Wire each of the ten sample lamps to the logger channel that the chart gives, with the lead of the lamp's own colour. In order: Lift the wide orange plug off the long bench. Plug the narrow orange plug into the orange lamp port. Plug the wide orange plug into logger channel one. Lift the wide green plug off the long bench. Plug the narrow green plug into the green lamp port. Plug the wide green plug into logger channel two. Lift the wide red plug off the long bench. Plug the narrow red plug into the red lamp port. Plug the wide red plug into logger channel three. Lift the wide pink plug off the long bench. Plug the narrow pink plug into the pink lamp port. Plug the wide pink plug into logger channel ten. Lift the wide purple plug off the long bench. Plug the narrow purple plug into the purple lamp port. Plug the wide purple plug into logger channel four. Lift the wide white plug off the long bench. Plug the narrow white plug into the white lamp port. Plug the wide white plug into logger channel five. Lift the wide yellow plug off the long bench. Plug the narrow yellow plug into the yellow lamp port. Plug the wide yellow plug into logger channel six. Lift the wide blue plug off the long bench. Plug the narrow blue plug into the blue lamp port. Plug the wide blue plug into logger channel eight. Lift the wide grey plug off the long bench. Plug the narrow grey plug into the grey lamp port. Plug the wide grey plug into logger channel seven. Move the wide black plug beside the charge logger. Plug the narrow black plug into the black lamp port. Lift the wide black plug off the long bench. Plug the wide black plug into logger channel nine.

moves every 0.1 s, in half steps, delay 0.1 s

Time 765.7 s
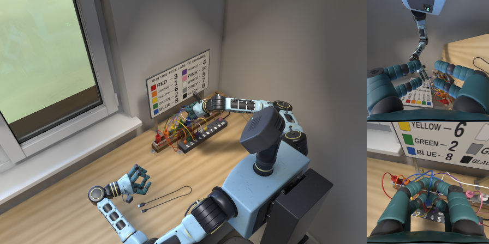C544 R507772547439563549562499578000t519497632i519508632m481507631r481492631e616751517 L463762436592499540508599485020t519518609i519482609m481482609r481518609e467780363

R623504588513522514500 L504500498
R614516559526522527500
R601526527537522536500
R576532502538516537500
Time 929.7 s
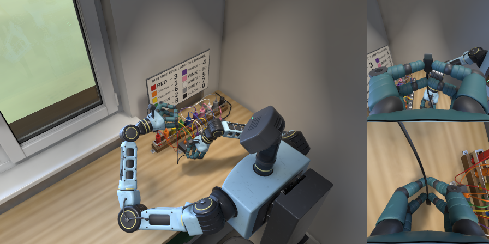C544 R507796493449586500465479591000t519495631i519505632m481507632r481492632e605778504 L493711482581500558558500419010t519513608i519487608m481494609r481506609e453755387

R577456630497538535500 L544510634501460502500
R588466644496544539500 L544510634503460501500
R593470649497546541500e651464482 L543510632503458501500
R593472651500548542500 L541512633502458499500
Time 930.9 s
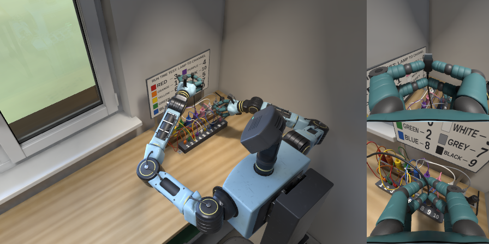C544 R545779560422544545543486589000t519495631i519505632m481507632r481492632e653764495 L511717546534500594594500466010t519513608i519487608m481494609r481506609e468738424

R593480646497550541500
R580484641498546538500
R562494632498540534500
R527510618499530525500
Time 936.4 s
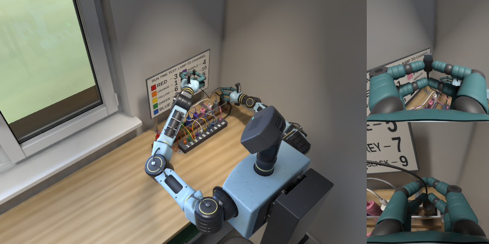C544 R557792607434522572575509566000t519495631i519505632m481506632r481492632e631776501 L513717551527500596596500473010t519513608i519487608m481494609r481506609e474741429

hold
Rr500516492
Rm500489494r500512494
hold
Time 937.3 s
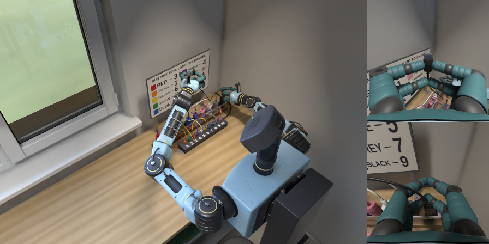C544 R557791607434523572575509566000t519495631i519505632m481500629r481499629e633775501 L512717551527500596596500473010t519513608i519487608m481494609r481506609e474741429

hold
hold
hold
hold
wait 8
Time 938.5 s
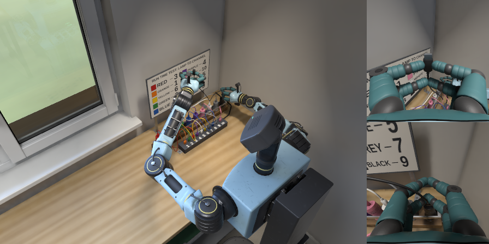C544 R557791607434523572575509566000t519495631i519505632m481500629r481499629e633775501 L512717551527500596596500473010t519513608i519487608m481494609r481506609e474741429

Rm500488493
hold
hold
hold
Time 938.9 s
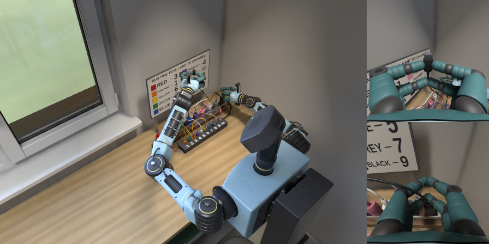C544 R557791607434523572575509566000t519495631i519505632m481501629r481499629e633775501 L512717551527500596596500473010t519513608i519487608m481494609r481506609e474741429

hold
hold
Rt500512494i500481490m500488493r500511494
Rt500505497i500490494m500496497r500503497
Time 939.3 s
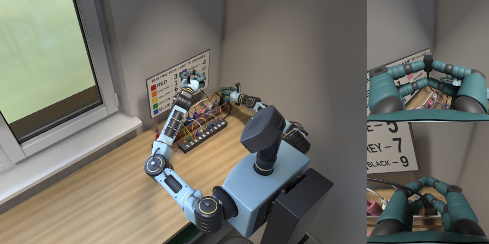C544 R557791607434523572575509566000t519495631i519505632m481501630r481498629e633775501 L512717551527500596596500473010t519513608i519487608m481494609r481506609e474741429

Rt500492499i500505498m500510500r500490501
Rt500485500i500515499m500519502r500481502
R500496496t500485500m500521502r500480502
Ri500512500m500518501r500484501
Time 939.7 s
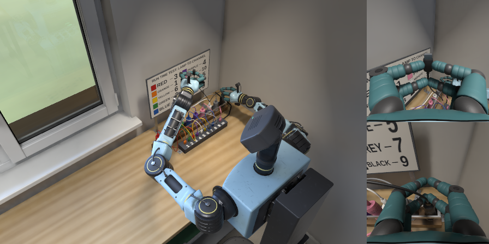C544 R557791607434523571575509566003t519489631i519509631m481508630r481492630e633775501 L512717551527500596596500473010t519513608i519487608m481494609r481506609e474741429

Rt500496500m500508500r500493500
Rm500502500r500498500
Rr500501500
Rm500498500
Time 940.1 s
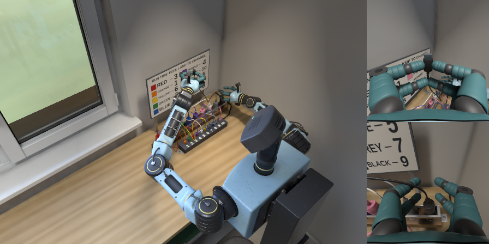C544 R557791607434523571575509566025t519479631i519520631m481523631r481478631e633775501 L513717551527500596596500473010t519513608i519487608m481494609r481506609e474741429

hold
hold
hold
R500496491511502499500
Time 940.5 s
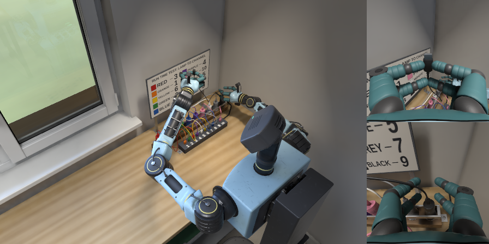C544 R557791607434523571575509566025t519479631i519521631m481521631r481479631e633775501 L512717551527500596596500473010t519513608i519487608m481494609r481506609e474741429

R500494487522504500500
R500494482532506502500e500526478
R500492482535508503500e495532476
R502494486e492526479
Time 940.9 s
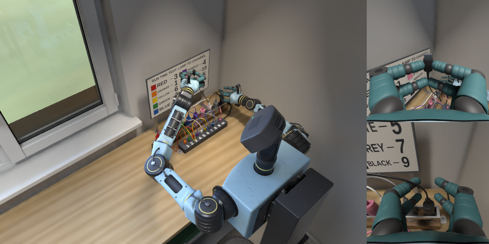C544 R558791606435516574575503566025t519479631i519521631m481521631r481479631e633776499 L512717551527500596596500473010t519513608i519487608m481494609r481506609e474741429

Re492516488
hold
hold
hold
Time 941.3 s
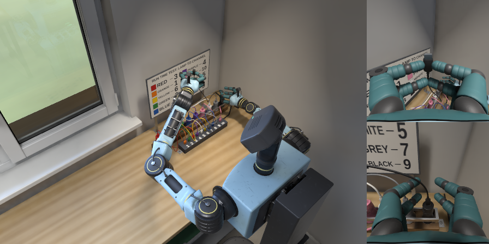C544 R558790605437508577577497564025t519479631i519521631m481521631r481479631e633779497 L512717551527500596596500473010t519513608i519487608m481494609r481506609e474740429

R500496496502500499500
hold
hold
hold
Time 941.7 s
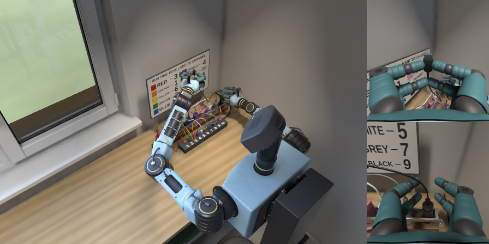C544 R558790605437508577577497563025t519479631i519521631m481521631r481479631e633780497 L512717551527500596596500473010t519513608i519487608m481494609r481506609e474741429

R496496495501500497500e490508498
R496496495500502496500t500505500i500495500m500495500r500505500e481516493
Re481516493
Rt500505500r500505500
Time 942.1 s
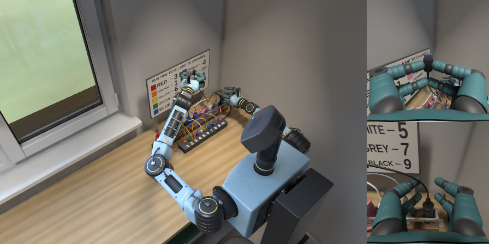C544 R558790605437508577577496563024t519480631i519520631m481520631r481479631e632781496 L513717551527500596596500473010t519513608i519487608m481494609r481506609e474741429

R501498497t500505500i500495500m500495500r500505500
R501498497t500505500i500495500m500495500r500505500
Rt500505500r500505500
Rt500505500i500495500m500495500r500505500
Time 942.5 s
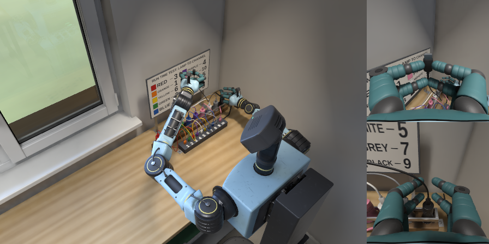C544 R558790605438509578578495563011t519486631i519514631m481514631r481486631e631782495 L512717551527500596596500473010t519513608i519487608m481494609r481506609e474741429

Rt500505500i500495500m500495500r500505500
Rt500505500m500495500r500505500
Rt500505500i500495500m500495500r500505500
Rt500505500i500495500m500499500r500501500
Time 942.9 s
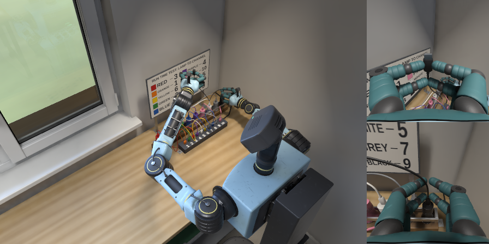C544 R558790605438509578578495563001t519492631i519509631m481510631r481491631e631782495 L512717551527500596596500473010t519513608i519487608m481494609r481506609e474741429

Rt500506500i500495500
Rt500506499i500494499m500500499r500500499
Ri500493499
Ri500494498m500496499r500504499
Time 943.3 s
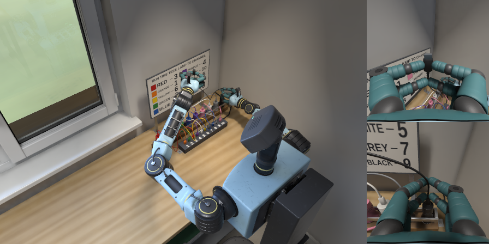C544 R558790605438509578578495563000t519496632i519508633m481510631r481491631e631782495 L512717551527500596596500473010t519513608i519487608m481494609r481506609e474741429

Rt500507497i500489495m500491497r500509497
Rt500508496
Rm500491496r500509496
R500500496i500489495m500490496r500509496
R498504496t500508496r500510496
R499508498i500488494
R499512498t500509496i500487494m500489495r500511495e492504502
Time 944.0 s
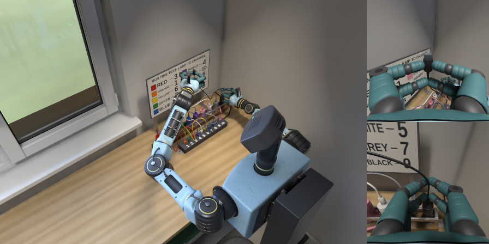C544 R558790605438509578578495563000t519496632i519507632m481509631r481492631e631782496 L512717551527500596596500473010t519513608i519487608m481494609r481506609e474740429

R499514498t500510495i500485493m500487494r500513494e488510497
R499518498t500511495i500484492m500486494r500514494e484514494
R499518498t500512494i500482491m500484493r500516493e484512494
R497518499t500513494i500481490m500482492r500517492
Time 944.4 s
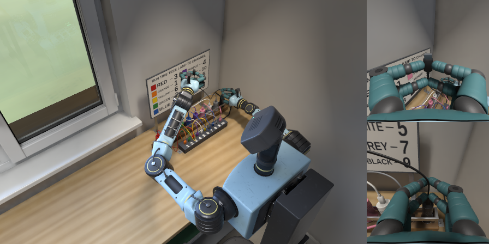C544 R558791605438508578578495563000t519496632i519507632m481509631r481492631e630782496 L512717551527500596596500473010t519513608i519487608m481494609r481506609e474740429

Rt500513493m500482491r500517491
hold
R498508496
R500502496e502502499
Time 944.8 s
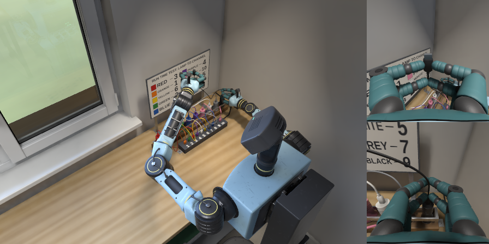C544 R558792605438508578578495563000t519497632i519507632m481509631r481492631e628783495 L513717551527499596596500473010t519513608i519487608m481494609r481506609e474740429

R500498496e500504496
R500496496e495508494
R500496496e494506496
hold
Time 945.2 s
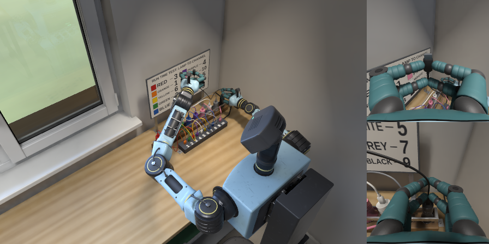C544 R558791605438509578578495563000t519497632i519507632m481509631r481492631e629783495 L513717551527500596596500473010t519513608i519487608m481494609r481506609e474740429

hold
hold
hold
Rt500510494i500483491m500484492r500515492
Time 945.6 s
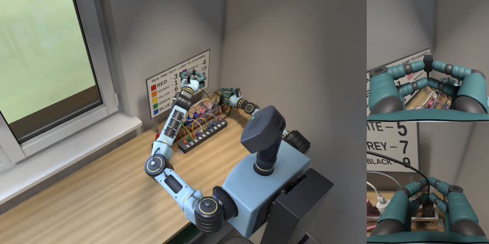C544 R558791605438509578578495563000t519497632i519507632m481509631r481493631e629784494 L512717551527500596596500473010t519513608i519487608m481494609r481506609e474741429

Rt500502497i500493495m500493496r500506496
Rt500492499i500504498m500503499r500496499
Rt500489500i500508499m500506500r500493500
Rm500507500r500492500
Rr500494501
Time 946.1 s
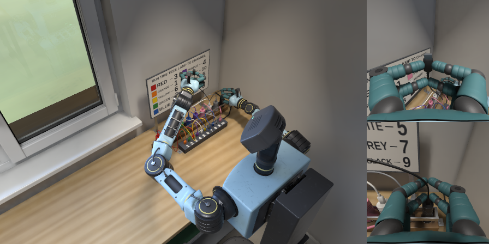C544 R558791605438509578578495563002t519491631i519509630m481511631r481490630e629784494 L512717551527500596596500473010t519513608i519487608m481494609r481506609e474741429

Rm500502500
Rr500499500
hold
hold
